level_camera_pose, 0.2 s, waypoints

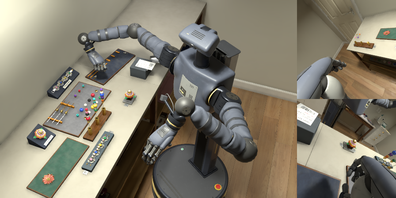R -286 1332 1641, 3 100 -3, 72 -4 -69, 9, tips 17 30 106, 17 65 108, 6 43 74, -10 40 66, -21 40 59. L 43 1046 801, 0 100 0, 83 0 57, 96, tips 15 12 123, 21 -106 124, 4 -106 125, -13 -107 122, -28 -104 102. Base. Camera 1420, 1 69 72, 100 -1 0
R428833660503600497572496431009t500500500i500500500m500500500r500500500l500500500 L511762450500600500583500557096t500500500i500500500m500500500r500500500l500500500 B500500500

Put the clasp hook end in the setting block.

R425836662503600497582496443009i500499500
